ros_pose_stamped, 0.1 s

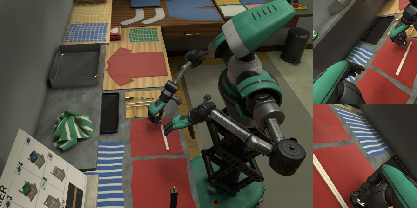R 450 -64 64, 0 0 -100, 90 44 0, 0, tips 15 39 124, 21 51 126, 4 52 125, -12 47 121, -27 49 109. L 365 212 254, -2 0 -100, -90 44 2, 96, tips 15 12 123, 21 -106 124, 4 -106 125, -13 -107 122, -28 -104 102. Base. Camera 544 1078 1210, -6 -75 -66, -100 8 0
right_pose: {position: {x: 0.4501, y: -0.0642, z: 0.0640}, orientation: {x: 0.528, y: 0.849, z: -0.002, w: 0.000}}
right_gripper: {position: 0.0000}
right_thumb: {thumb_x: 0.0150, thumb_y: 0.0390, thumb_z: 0.1243}
right_index: {index_x: 0.0208, index_y: 0.0506, index_z: 0.1257}
right_middle: {middle_x: 0.0039, middle_y: 0.0516, middle_z: 0.1254}
right_ring: {ring_x: -0.0124, ring_y: 0.0470, ring_z: 0.1215}
right_little: {little_x: -0.0271, little_y: 0.0490, little_z: 0.1094}
left_pose: {position: {x: 0.3649, y: 0.2117, z: 0.2544}, orientation: {x: 0.529, y: -0.849, z: -0.005, w: 0.009}}
left_gripper: {position: 0.0960}
left_thumb: {thumb_x: 0.0151, thumb_y: 0.0120, thumb_z: 0.1231}
left_index: {index_x: 0.0211, index_y: -0.1057, index_z: 0.1242}
left_middle: {middle_x: 0.0040, middle_y: -0.1062, middle_z: 0.1253}
left_ring: {ring_x: -0.0125, ring_y: -0.1069, ring_z: 0.1215}
left_little: {little_x: -0.0281, little_y: -0.1044, little_z: 0.1022}
base: {forward: 0.0000, left: 0.0000, turn_left: 0.000}

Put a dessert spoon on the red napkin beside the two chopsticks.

right_pose: {position: {x: 0.4513, y: -0.0325, z: 0.0635}, orientation: {x: 0.576, y: 0.818, z: -0.002, w: 0.000}}
right_thumb: {thumb_x: 0.0167, thumb_y: 0.0526, thumb_z: 0.1194}
right_index: {index_x: 0.0200, index_y: 0.0424, index_z: 0.1228}
right_middle: {middle_x: 0.0045, middle_y: 0.0483, middle_z: 0.1237}
right_ring: {ring_x: -0.0117, ring_y: 0.0462, ring_z: 0.1211}
right_little: {little_x: -0.0272, little_y: 0.0489, little_z: 0.1094}
left_pose: {position: {x: 0.3646, y: 0.2114, z: 0.2543}, orientation: {x: 0.528, y: -0.849, z: -0.005, w: 0.009}}
base: {forward: 0.0001, left: -0.0001, turn_left: 0.000}
